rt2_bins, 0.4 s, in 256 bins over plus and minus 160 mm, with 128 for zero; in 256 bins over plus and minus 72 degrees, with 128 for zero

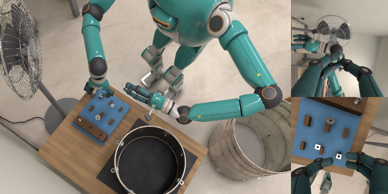R 556 26 47, 13 2 -99, 54 -84 5, 26, tips 0 -22 129, 12 21 130, -12 21 131. L 493 168 284, 36 -93 6, 6 9 99, 0, tips 0 6 144, 12 -7 146, -12 -1 145. Base. Camera 753 484 1253, -27 -24 -93, -73 68 4

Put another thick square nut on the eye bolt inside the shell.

0 122 125 127 138 104 128 224 128 131 128 128 125 127 128 124 127 128 128 128 128 128 128 255 128 128 128 128 128 128 128 128 128 128 128 128
